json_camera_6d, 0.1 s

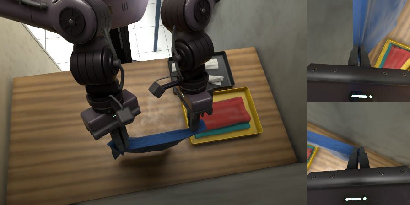R -74 97 495, 14 78 61, -78 47 -42, 4. L 104 59 552, 13 78 61, -26 -57 78, 4. Base. Camera 1012, 3 -33 -94
{"right": {"position": [-0.074, 0.097, 0.495], "rotation": [0.616, 0.411, -0.672, -0.775, 0.470, -0.422], "gripper": 0.004}, "left": {"position": [0.104, 0.059, 0.552], "rotation": [-0.957, 0.258, -0.133, -0.262, -0.567, 0.781], "gripper": 0.004}, "base": [0.000, 0.000, 0.000]}

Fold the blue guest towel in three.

{"right": {"position": [-0.074, 0.097, 0.495], "rotation": [0.618, 0.410, -0.670, -0.773, 0.469, -0.426], "gripper": 0.000}, "left": {"position": [0.104, 0.059, 0.552], "rotation": [-0.956, 0.262, -0.131, -0.262, -0.566, 0.782], "gripper": 0.000}, "base": [0.000, 0.000, 0.000]}
